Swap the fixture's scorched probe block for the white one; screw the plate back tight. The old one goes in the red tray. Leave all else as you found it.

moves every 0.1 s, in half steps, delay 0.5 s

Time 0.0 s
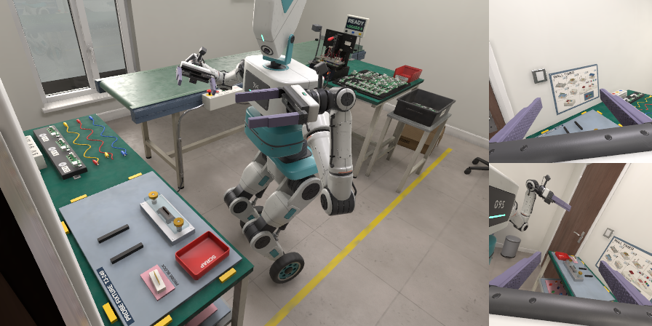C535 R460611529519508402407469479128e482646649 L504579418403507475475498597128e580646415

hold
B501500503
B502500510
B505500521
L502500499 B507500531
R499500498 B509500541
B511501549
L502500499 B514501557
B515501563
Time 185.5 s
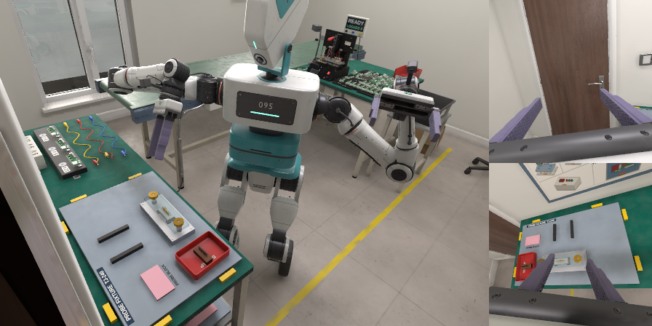C535 R440632436480582447451538578070e394602510 L600579405459507409409498541128e649646462

done
